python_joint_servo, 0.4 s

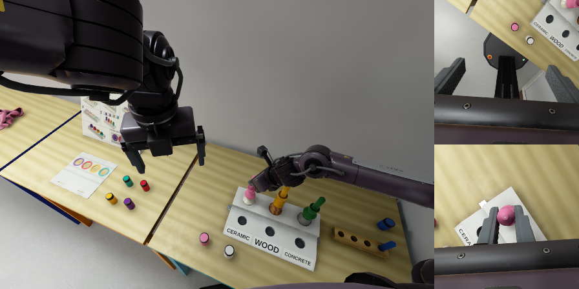R joints 44 67 -71 114 -41 -27 86, 474 -212 1029, 43 23 -87, 49 -87 1, 19. L joints 162 12 -131 119 -36 51 -164, 374 39 1337, 0 0 -100, 0 -100 0, 110. Torso joints 943. Base. Camera 132 -15 1652, 65 -11 -75, -16 -99 0
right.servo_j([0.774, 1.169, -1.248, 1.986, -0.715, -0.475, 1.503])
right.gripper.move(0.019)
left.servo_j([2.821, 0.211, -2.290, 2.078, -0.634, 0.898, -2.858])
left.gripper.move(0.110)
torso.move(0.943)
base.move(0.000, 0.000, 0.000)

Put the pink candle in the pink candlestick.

right.servo_j([0.753, 1.155, -1.260, 1.956, -0.677, -0.474, 1.471])
right.gripper.move(0.012)
left.servo_j([2.818, 0.208, -2.291, 2.074, -0.634, 0.899, -2.860])
